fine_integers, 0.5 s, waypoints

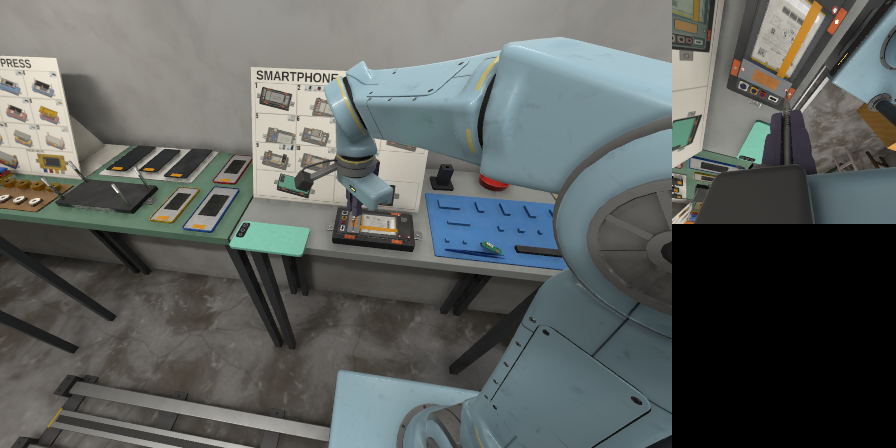R 387 214 98, 0 -1 -100, -76 -65 1, 7. Base. Head 8 46. Camera 19 196 427, 69 10 -72, 14 -99 0
38651,21376,9839,28458,-13021,132,697,0,0,0,1406,8022

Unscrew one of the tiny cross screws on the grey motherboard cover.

38340,21423,9343,31278,2101,181,2,1,-13,0,1402,8025
